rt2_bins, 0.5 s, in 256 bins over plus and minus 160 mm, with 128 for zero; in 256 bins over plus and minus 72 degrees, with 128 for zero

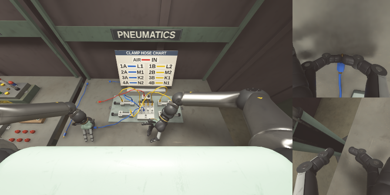R 250 -27 145, -55 50 -67, 83 39 -39, 31, tips 0 -25 145, 23 103 129, 0 23 147, -23 39 147. L 345 438 3, -7 1 -100, 100 6 -7, 0, tips 0 10 127, 23 -97 134, 0 -5 129, -23 -97 134. Base. Head 0 57. Camera 124 1 818, 54 0 -84, 0 -100 0

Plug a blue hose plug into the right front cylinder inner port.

0 121 219 120 128 128 128 193 128 128 128 128 128 128 128 128 128 128 128 128 107 94 159 119 122 142 254 128 134 134 128 131 130 128 119 138 128 130 130 128 128 128 128 128
